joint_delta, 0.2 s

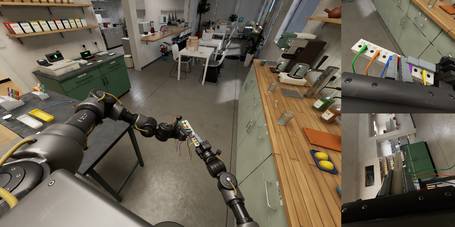R joints 18 -2 -31 73 -14 3 -83, 617 81 117, 71 71 0, 0 0 -100, 19. L joints 78 38 -120 105 11 -35 -93, 619 125 155, 72 -49 -50, -56 -83 1, 6. Torso joints 822. Head 24 41. Camera 127 35 726, 69 31 -66, 41 -91 0

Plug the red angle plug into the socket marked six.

R500500500500499508501481 L492499499493505506499494
